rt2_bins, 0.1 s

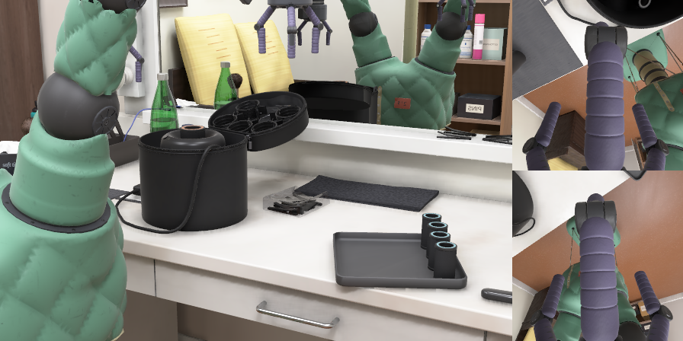R 464 -311 414, 0 0 -100, 0 -100 0, 102. L 534 170 321, 0 0 -100, 0 -100 0, 102. Camera -769 -928 551, 84 47 -25, 49 -87 -1

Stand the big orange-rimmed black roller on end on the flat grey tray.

0 129 129 128 128 128 128 75 128 128 128 128 128 128 0
